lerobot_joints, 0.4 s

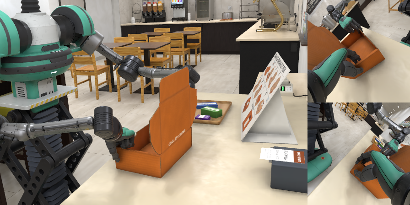R joints 28 33 -30 86 88 -88 -79, 413 -125 43, -7 19 -98, -23 95 20, 10, tips 17 38 123, 26 71 125, 8 54 126, -10 44 55, -22 41 51. L joints 43 27 -36 71 84 -83 -76, 499 115 55, -1 -12 -99, 10 99 -12, 19, tips 15 -37 126, 23 -72 125, 5 -71 127, -10 -40 64, -21 -39 59. Torso joints 354. Base. Camera 943 -921 495, -43 86 -28, 90 43 -5
{"right_j1.pos": 28.2, "right_j2.pos": 32.8, "right_j3.pos": -29.7, "right_j4.pos": 86.5, "right_j5.pos": 88.0, "right_j6.pos": -87.9, "right_j7.pos": -78.8, "right_grip.pos": 10, "right_thumb_x.pos": 17.2, "right_thumb_y.pos": 37.9, "right_thumb_z.pos": 122.7, "right_index_x.pos": 25.6, "right_index_y.pos": 71.3, "right_index_z.pos": 124.9, "right_middle_x.pos": 8.4, "right_middle_y.pos": 54.2, "right_middle_z.pos": 125.8, "right_ring_x.pos": -10.1, "right_ring_y.pos": 43.7, "right_ring_z.pos": 55.4, "right_little_x.pos": -22.2, "right_little_y.pos": 41.4, "right_little_z.pos": 50.5, "left_j1.pos": 42.7, "left_j2.pos": 26.7, "left_j3.pos": -36.5, "left_j4.pos": 70.7, "left_j5.pos": 83.9, "left_j6.pos": -83.1, "left_j7.pos": -76.1, "left_grip.pos": 20, "left_thumb_x.pos": 15.2, "left_thumb_y.pos": -37.2, "left_thumb_z.pos": 125.6, "left_index_x.pos": 23.4, "left_index_y.pos": -72.1, "left_index_z.pos": 125.4, "left_middle_x.pos": 4.6, "left_middle_y.pos": -71.0, "left_middle_z.pos": 127.0, "left_ring_x.pos": -9.6, "left_ring_y.pos": -40.1, "left_ring_z.pos": 64.5, "left_little_x.pos": -21.1, "left_little_y.pos": -39.1, "left_little_z.pos": 58.7, "t1.pos": 354.4, "forward.pos": 0.0, "left.pos": 0.0, "turn_left.pos": 0.0}

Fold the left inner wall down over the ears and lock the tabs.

{"right_j1.pos": 28.0, "right_j2.pos": 32.4, "right_j3.pos": -30.2, "right_j4.pos": 84.6, "right_j5.pos": 87.7, "right_j6.pos": -87.8, "right_j7.pos": -79.8, "right_grip.pos": 0, "right_thumb_x.pos": 18.0, "right_thumb_y.pos": 60.1, "right_thumb_z.pos": 113.4, "right_index_x.pos": 22.6, "right_index_y.pos": 61.4, "right_index_z.pos": 122.7, "right_middle_x.pos": 4.8, "right_middle_y.pos": 38.8, "right_middle_z.pos": 117.7, "right_ring_x.pos": -10.1, "right_ring_y.pos": 42.9, "right_ring_z.pos": 56.1, "right_little_x.pos": -21.6, "right_little_y.pos": 40.7, "right_little_z.pos": 51.3, "left_j1.pos": 42.9, "left_j2.pos": 26.3, "left_j3.pos": -36.6, "left_j4.pos": 70.1, "left_j5.pos": 83.8, "left_j6.pos": -83.2, "left_j7.pos": -76.3, "left_grip.pos": 0, "left_thumb_x.pos": 18.2, "left_thumb_y.pos": -67.5, "left_thumb_z.pos": 112.6, "left_index_x.pos": 22.2, "left_index_y.pos": -59.2, "left_index_z.pos": 122.2, "left_middle_x.pos": 5.2, "left_middle_y.pos": -55.5, "left_middle_z.pos": 120.6, "left_ring_x.pos": -9.6, "left_ring_y.pos": -40.4, "left_ring_z.pos": 59.8, "left_little_x.pos": -20.4, "left_little_y.pos": -40.8, "left_little_z.pos": 54.5, "t1.pos": 353.9, "forward.pos": -0.1, "left.pos": 0.0, "turn_left.pos": 0.0}
